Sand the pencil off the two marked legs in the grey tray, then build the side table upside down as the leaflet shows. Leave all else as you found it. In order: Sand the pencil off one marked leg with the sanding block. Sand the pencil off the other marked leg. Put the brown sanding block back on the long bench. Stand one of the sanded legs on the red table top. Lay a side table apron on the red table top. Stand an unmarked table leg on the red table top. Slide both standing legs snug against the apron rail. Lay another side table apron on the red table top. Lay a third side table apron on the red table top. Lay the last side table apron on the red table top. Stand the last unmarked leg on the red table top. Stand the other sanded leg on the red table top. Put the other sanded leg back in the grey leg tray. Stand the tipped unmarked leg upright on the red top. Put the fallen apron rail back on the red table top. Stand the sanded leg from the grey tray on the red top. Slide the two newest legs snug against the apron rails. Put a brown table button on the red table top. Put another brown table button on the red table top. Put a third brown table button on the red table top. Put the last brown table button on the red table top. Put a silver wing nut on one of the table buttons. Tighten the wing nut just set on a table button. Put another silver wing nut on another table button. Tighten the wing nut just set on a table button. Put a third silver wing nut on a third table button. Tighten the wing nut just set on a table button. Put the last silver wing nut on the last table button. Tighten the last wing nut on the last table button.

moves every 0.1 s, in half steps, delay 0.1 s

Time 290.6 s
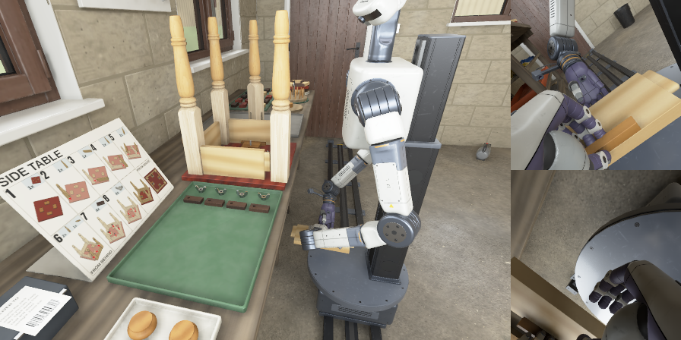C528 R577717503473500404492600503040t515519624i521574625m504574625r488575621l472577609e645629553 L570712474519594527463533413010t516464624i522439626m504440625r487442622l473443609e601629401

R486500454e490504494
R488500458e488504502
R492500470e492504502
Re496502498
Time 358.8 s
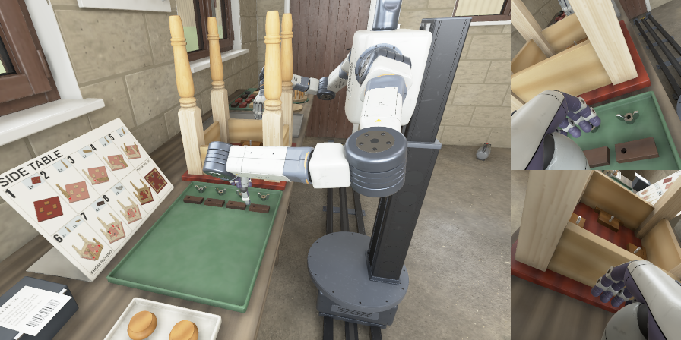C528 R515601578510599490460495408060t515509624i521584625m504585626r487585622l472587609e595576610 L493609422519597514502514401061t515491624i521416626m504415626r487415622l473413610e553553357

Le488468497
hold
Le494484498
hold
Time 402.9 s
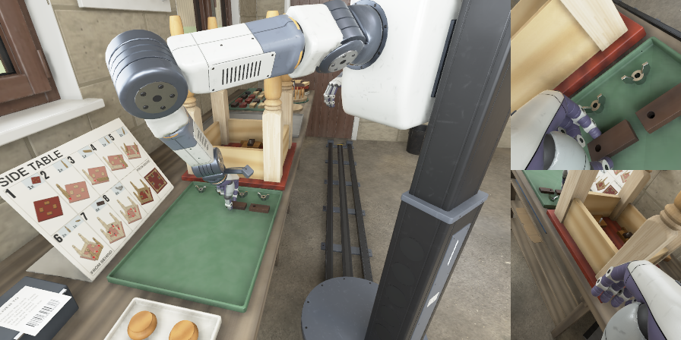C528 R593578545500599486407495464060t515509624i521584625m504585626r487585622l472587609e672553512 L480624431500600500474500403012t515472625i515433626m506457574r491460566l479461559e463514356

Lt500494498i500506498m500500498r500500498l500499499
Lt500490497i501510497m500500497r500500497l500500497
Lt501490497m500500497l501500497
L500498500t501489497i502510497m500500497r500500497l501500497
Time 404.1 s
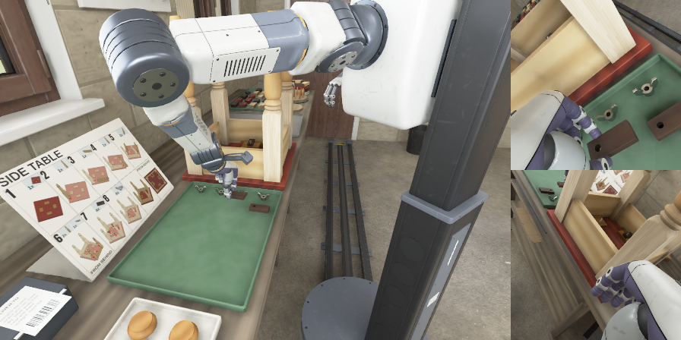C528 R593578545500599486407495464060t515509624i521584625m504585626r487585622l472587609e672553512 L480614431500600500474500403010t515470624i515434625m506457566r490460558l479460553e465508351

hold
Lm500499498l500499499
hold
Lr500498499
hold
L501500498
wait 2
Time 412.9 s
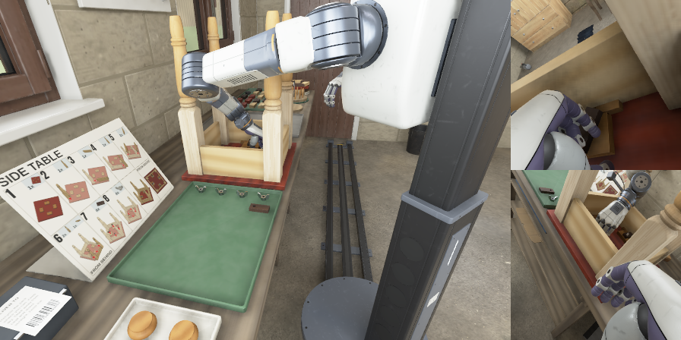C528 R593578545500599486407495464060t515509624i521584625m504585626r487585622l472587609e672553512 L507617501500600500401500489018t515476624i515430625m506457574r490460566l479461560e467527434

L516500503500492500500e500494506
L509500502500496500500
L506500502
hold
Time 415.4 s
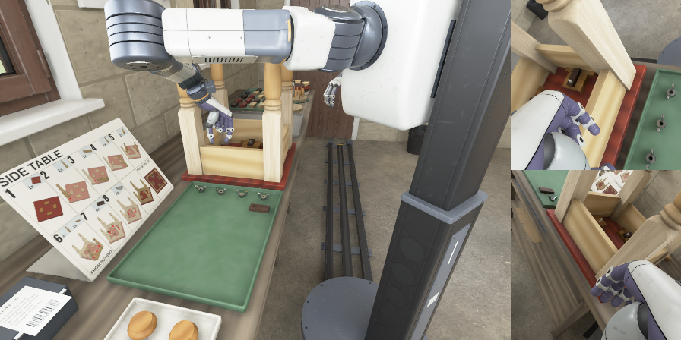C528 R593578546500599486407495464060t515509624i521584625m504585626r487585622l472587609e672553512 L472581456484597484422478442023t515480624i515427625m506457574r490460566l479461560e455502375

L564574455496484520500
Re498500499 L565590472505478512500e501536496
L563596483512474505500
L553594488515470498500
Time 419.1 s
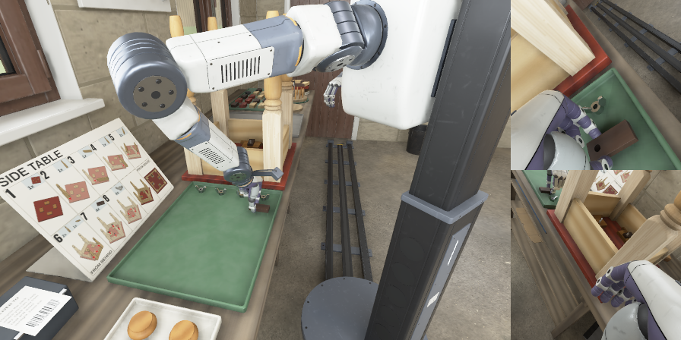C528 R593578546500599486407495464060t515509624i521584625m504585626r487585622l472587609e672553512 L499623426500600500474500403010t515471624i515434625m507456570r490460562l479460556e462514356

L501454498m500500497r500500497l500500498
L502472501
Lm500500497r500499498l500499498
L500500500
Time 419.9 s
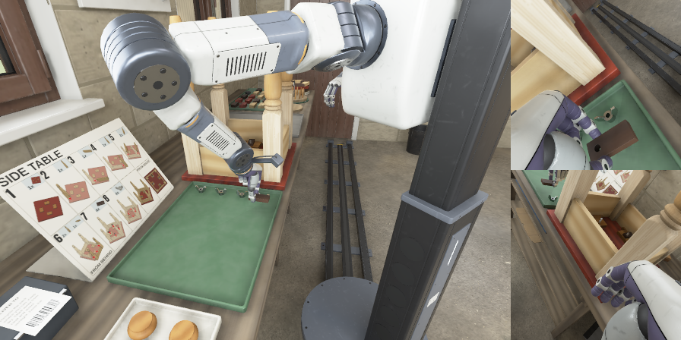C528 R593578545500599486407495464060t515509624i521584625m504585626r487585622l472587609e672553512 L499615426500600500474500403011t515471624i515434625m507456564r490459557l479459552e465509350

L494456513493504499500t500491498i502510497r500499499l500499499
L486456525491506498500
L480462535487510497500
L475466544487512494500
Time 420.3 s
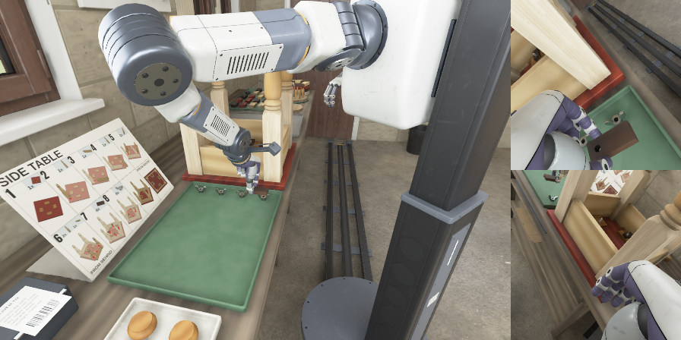C528 R593578545500599486407495464060t515509624i521584625m504585626r487585622l472587609e672553512 L497608428500600496473496404011t515471624i516435625m507455563r490458556l478458551e467507348

L471466552487512494500
L461460569486512495500
L452454585486512495500
L448446596487510494500
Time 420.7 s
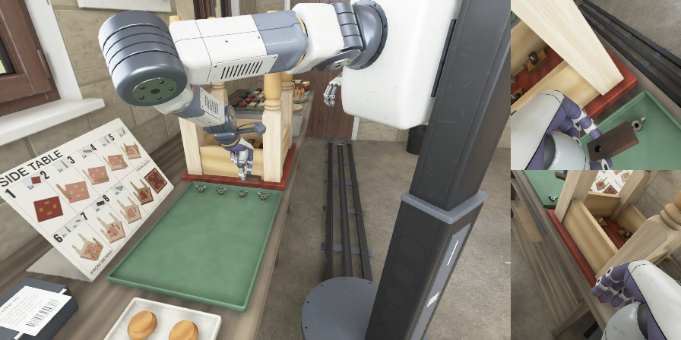C528 R593578545500599486407495464060t515509624i521584625m504585626r487585622l472587609e672553512 L491601438503599486465488407011t515471624i516435625m507455563r490458556l478458551e463510354

L450442600488510495500
L456438599493510496500
L467432596496508499500
L493426581504506501500
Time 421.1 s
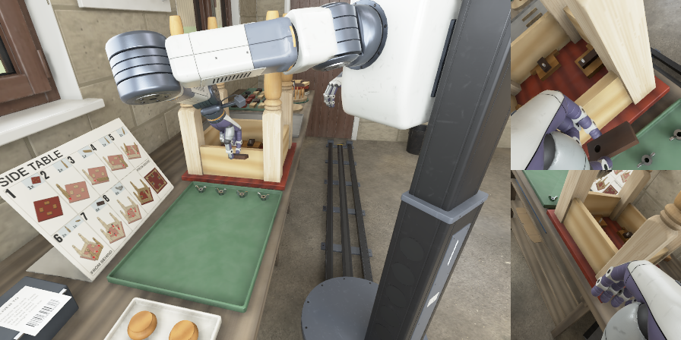C528 R593578546500599486407495464060t515509624i521584625m504585626r487585622l472587609e672553512 L482590456505598479458483411011t515471624i516435625m507455563r490458556l478458551e457514369

L519430567514502505500
L534462556525498508500
L532500557532492512500t502490498i501508498r500499500
L509534569532492506500
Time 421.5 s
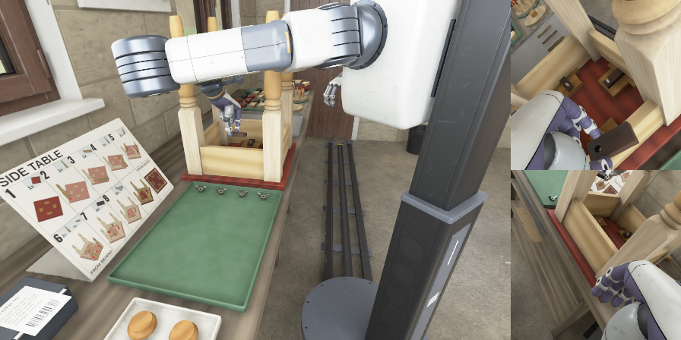C528 R593578546500599486407495464060t515509624i521584625m504585626r487585622l472587609e672553512 L483578471502599486456488411011t515471624i516435625m507455563r490458556l478458551e455514378

L487554584527494502500
L486576583517502496500
L504594575507508495500
L516604564500512497500
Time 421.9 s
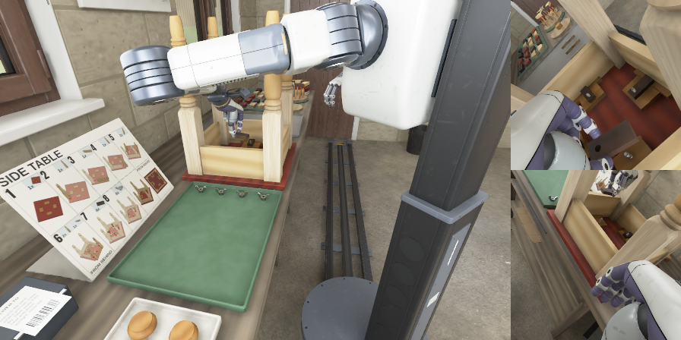C528 R593578545500599486407495464060t515509624i521584625m504585626r487585622l472587609e672553512 L483587486500600503459503409011t516471624i516435625m507455563r490457556l478458551e455520385

L517600557496512502500e513548586
L507580546495512503500
L498554536495508503500
L496528520
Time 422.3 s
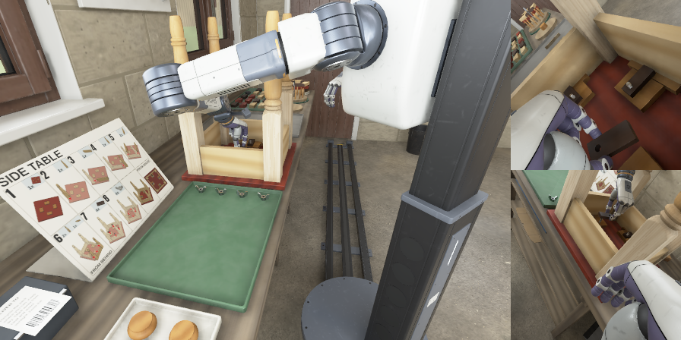C528 R593578546500599486407495464060t515509624i521584625m504585626r487585622l472587609e672553512 L486605497501600501452501412011t516471624i516435625m507455563r490457556l478458551e457530401

hold
hold
hold
L498500496
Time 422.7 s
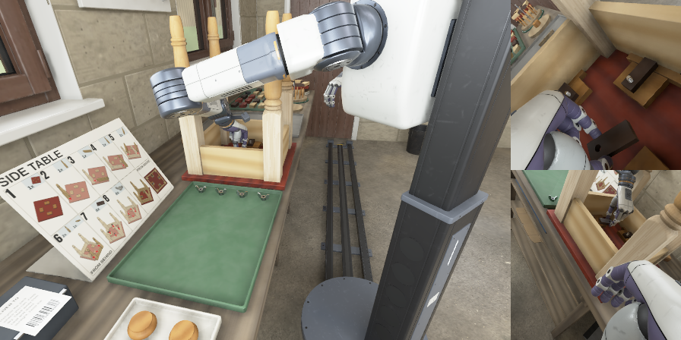C528 R593578545500599486407495464060t515509624i521584625m504585626r487585622l472587609e672553512 L485609500500600499451499413011t516471624i516435625m507455563r490457556l478458551e458532405

L495502482502502501500
L491502465
L487502451
L488502450501502498500
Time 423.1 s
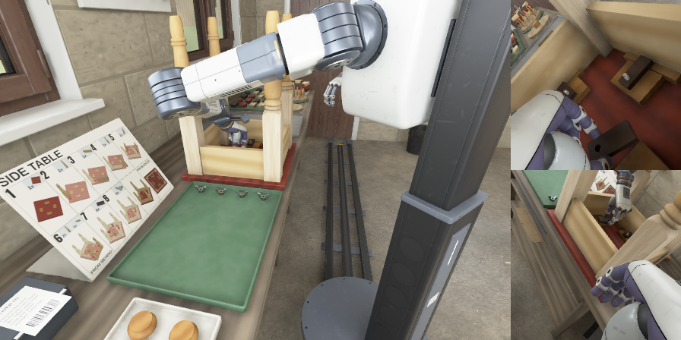C528 R593578546500599486407495464060t515509624i521584625m504585626r487585622l472587609e672553512 L484609497499600500450500413011t516471624i516435625m507455563r490457556l478458551e458531402

L491506465
L496512483
L500514497
L500514500
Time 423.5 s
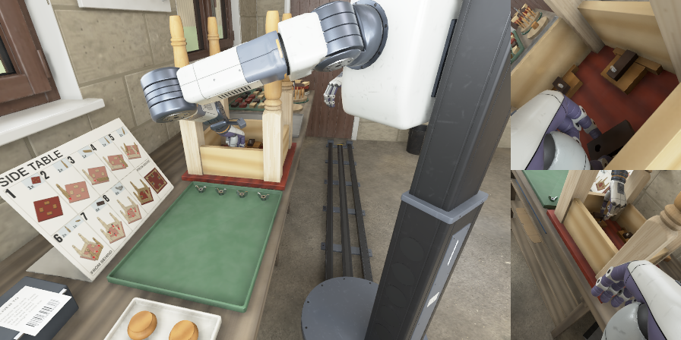C528 R593578545500599486407495464060t515509624i521584625m504585626r487585622l472587609e672553512 L482610489500600501449501414011t516471624i516435625m507455563r490457556l478458551e457531395

hold
hold
hold
hold
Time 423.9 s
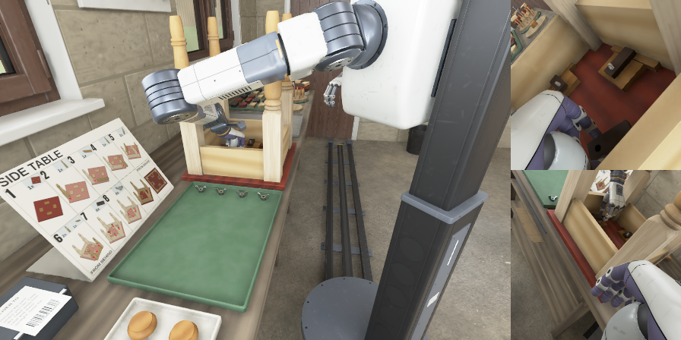C528 R593578545500599486407495464060t515509624i521584625m504585626r487585622l472587609e672553512 L482612489500600501449501414011t516471624i516435625m507455563r490457556l478458551e457531396

L500510500
L500518500
L500524500
L500520500
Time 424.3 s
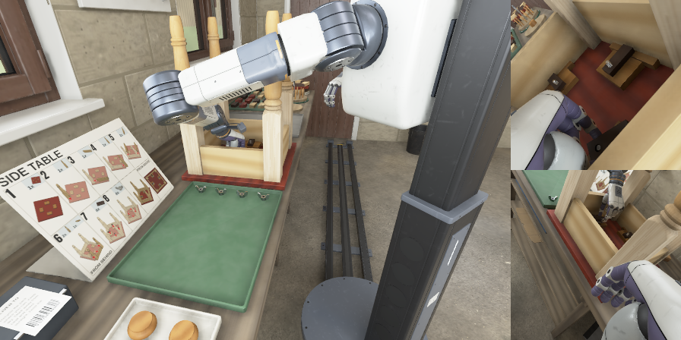C528 R593578546500599486407495464060t515509624i521584625m504585626r487585622l472587609e672553512 L482614489500600501449500414011t516471624i516434625m507455563r490457556l478458551e457532396

L500516500
L500510500t500493498i501507498
L500506500t500498499i500502499
Lt500501500i500499500
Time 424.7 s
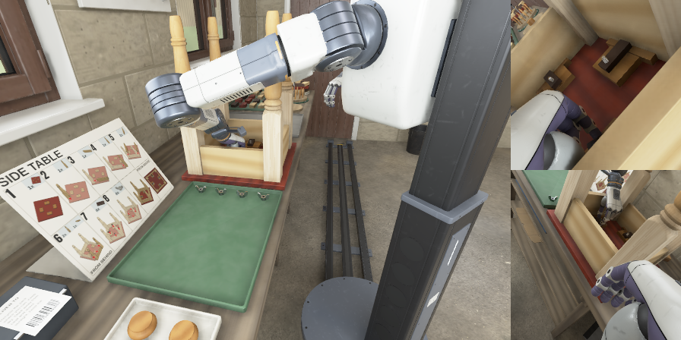C528 R593578546500599486407495464060t515509624i521584625m504585626r487585622l472587609e672553512 L482617489500600501449501414011t516471624i516434625m507455563r490457556l478458551e458534397

Lt500503500i500497500
Lt500504500i500497500
Lt500503500
L500498500
L500490500
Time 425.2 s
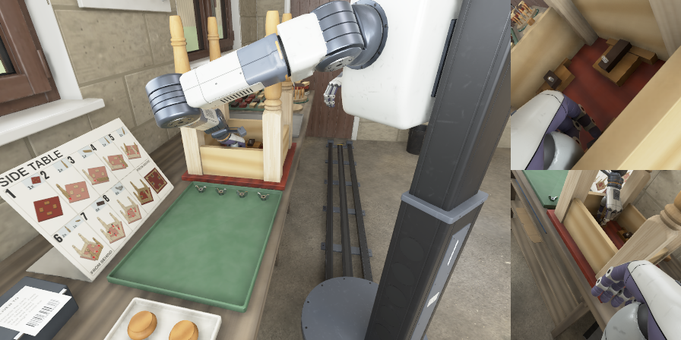C528 R593578545500599486407495464060t515509624i521584625m504585626r487585622l472587609e672553512 L482617489500600501449501414016t515474624i516431625m507455563r490457556l478458551e458534397

L503480500t500502500m500500502r500501501l500501501
L519478503500502500500m500501504r500501502
L534484506500504500500m500501505r500500503e498492511
L541492520500506500500m500501505r500500504l501502503e500496527
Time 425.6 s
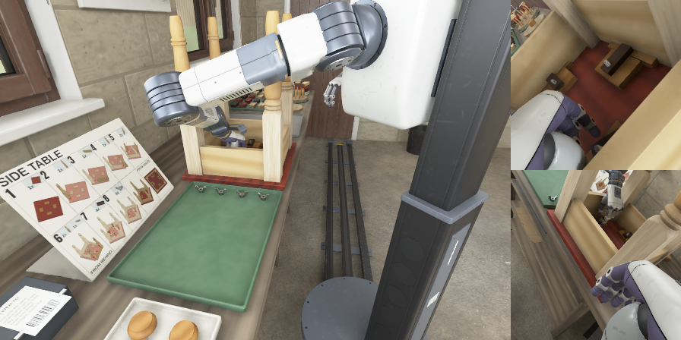C528 R593578545500599486407495464060t515509624i521584625m504585626r487585622l472587609e672553512 L483614489500600501449501414018t515476624i515431625m507456565r490458557l478459551e458533396

L535496533500508500500m500500506r500501504l501501505
L528500538500510500500r500500504l501501503
L525504535500510500500i500499500m500500504r500500502l500500502
L516510522500508500500r500500502l500500502
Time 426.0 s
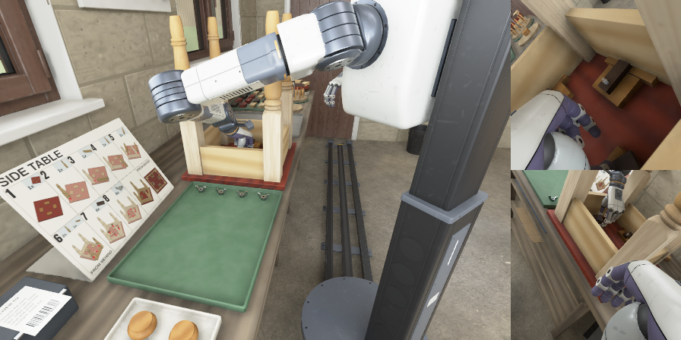C528 R593578546500599486407495464060t515509624i521584625m504585626r487585622l472587609e672553512 L490613495500600501445500417018t515476624i515430625m507456572r490458562l479460556e458533402

L508516509r500500502
L500518500
L498514499r500501501l500500502
L497508492r500501501
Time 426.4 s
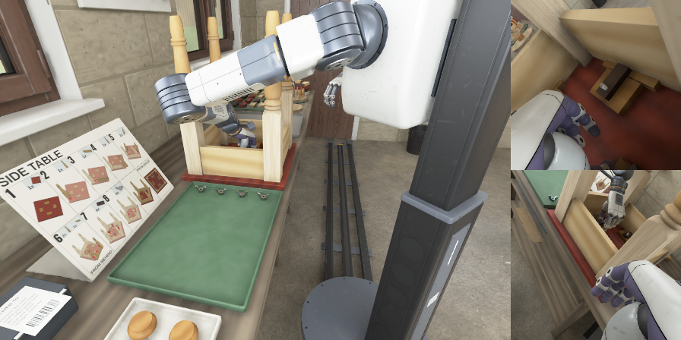C528 R593578545500599486407495464060t515509624i521584625m504585626r487585622l472587609e672553512 L493616497500600500442500419018t515476624i515429625m507457574r490458564l478460557e460535406

L498502485
L497500476500498500500r500501501l501500501
L497500473
L494500473500496500500
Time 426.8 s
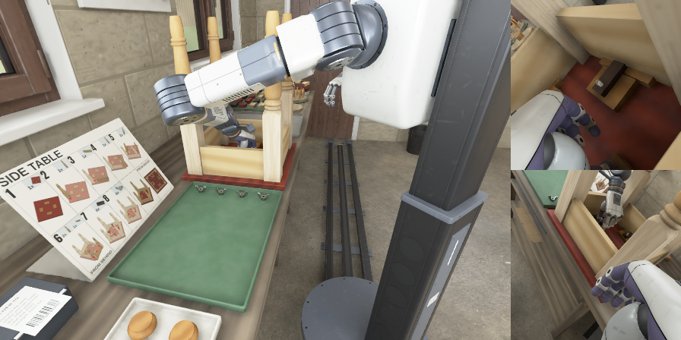C528 R593578546500599486407495464060t515509624i521584625m504585626r487585622l472587609e672553512 L492617495500600501442500418018t515476624i515429625m507457574r490459565l478461559e459535404

L488500477500496500500
L485500481500496500500
L486500485
L489500491500498500500
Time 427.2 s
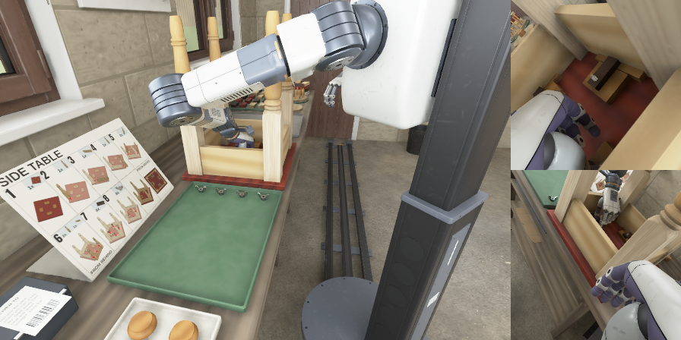C528 R593578545500599486407495464060t515509624i521584625m504585626r487585622l472587609e672553512 L490617490500600501444500417018t515476624i515429625m507457574r490460566l479461560e458534399

hold
L498500499
hold
hold
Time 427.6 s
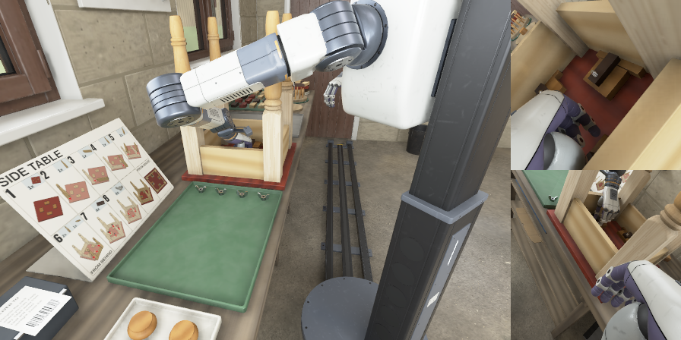C528 R593578545500599486407495464060t515509624i521584625m504585626r487585622l472587609e672553512 L489617489500600501445501416018t515476624i515429625m507457574r490460566l479461560e458534398

hold
L505474504t500499500i500501500
L508444507503498500500t500495499i500505499m500500499r500500499l500500499
L502410507507496501500t500499500i500501500m499500501r499500500l500501500e486458477
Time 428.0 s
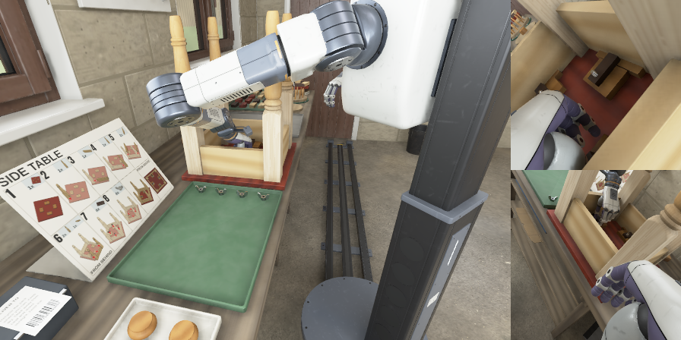C528 R593578545500599486407495464060t515509624i521584625m504585626r487585622l472587609e672553512 L489616489500600500445500416018t515476624i515429625m507457574r490460566l479461560e458533398

L493394499510494504500t500496499i500504499m500500499r500500499l500500499e485450466
L481384491510494504500t500501501i500499501m500500501r500500501l500500501e487448454
L472388483509498502500t500496500i500504500m500500499r500500499l500500499e491450450
L458394472505502504500t500503501i500497501m500500501r500500501l500500501
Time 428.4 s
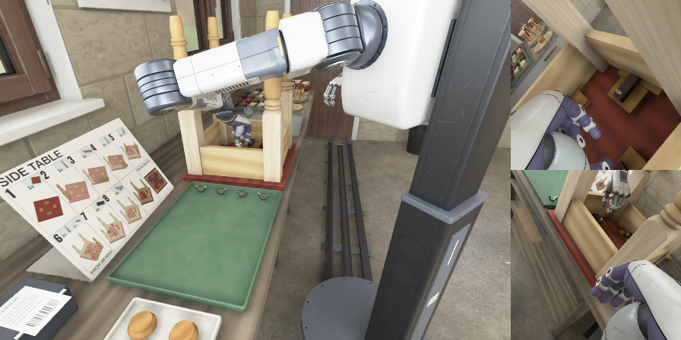C528 R593578546500599486407495464060t515509624i521584625m504585626r487585622l472587609e672553512 L488597490498600506448504415013t515473623i516433625m507457573r490460565l479461559e455525392

L449408461503506505500i500499500
L440440447496514505500
L435476435490522499500i499499500
L438510425481524491500
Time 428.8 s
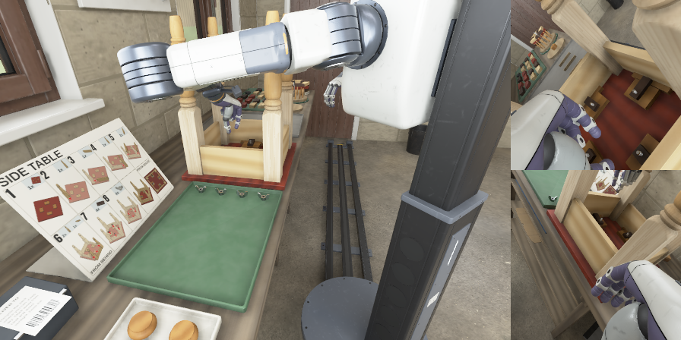C528 R593578546500599486407495464060t515509624i521584625m504585626r487585622l472587609e672553512 L479579483495600509444504417016t515475624i516431625m507457574r490460566l478461560e455517380

L443532419478522486500
L446550419478514486500
L444562422482504490500
L440574432488492495500
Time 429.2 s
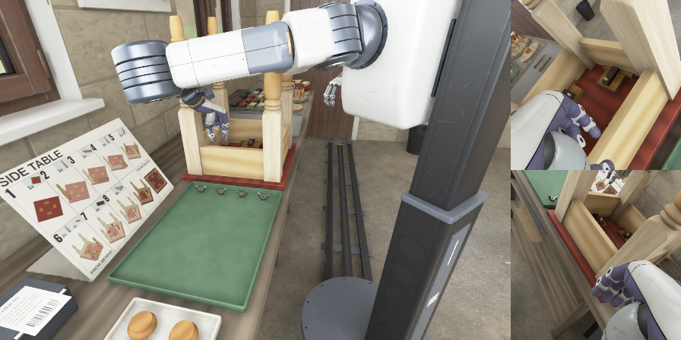C528 R593578546500599486407495464060t515509624i521584625m504585626r487585622l472587609e672553512 L468583467503600496434499425017t515476624i515431625m507457574r490460566l478461560e456516374

L437584445494482500500
L435592462500474503500
L442592476506468505500
L458584487509464508500e504510493
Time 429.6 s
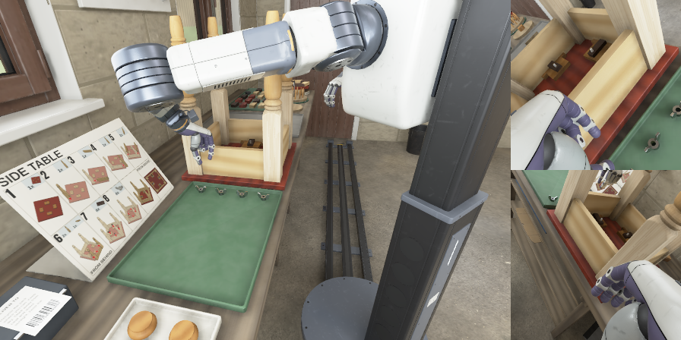C528 R593578545500599486407495464060t515509624i521584625m504585626r487585622l472587609e672553512 L456599456505600492441497419017t515476624i515431625m507457574r490460566l478461560e457518371

L477572493511464509500
L493548499509470508500
L503530500508478507500
L503514503
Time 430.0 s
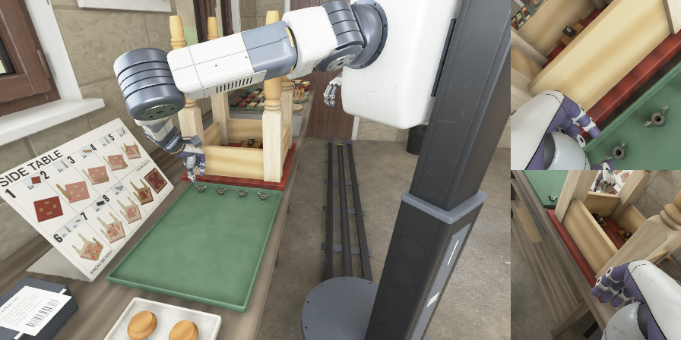C528 R593578546500599486407495464060t515509624i521584625m504585626r487585622l472587609e672553512 L450613454502600499461499408017t515476624i515431625m507457574r490460566l478461560e458520369

hold
hold
hold
L501516498
L503532497499498502500
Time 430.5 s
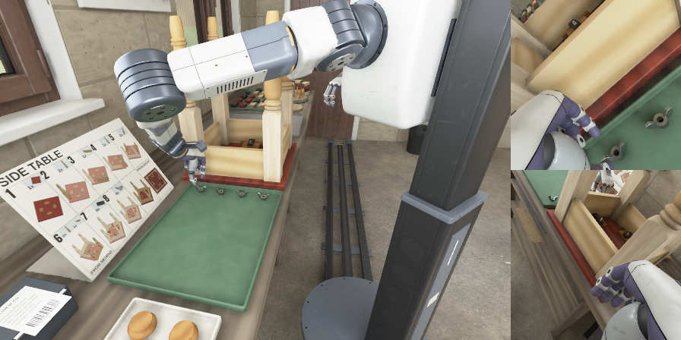C528 R593578546500599486407495464060t515509624i521584625m504585626r487585622l472587609e672553512 L450615455500600501465500406017t515476624i515431625m507457574r490460566l478461560e458521368

L503544497
L500540500
L500532500
L500522500
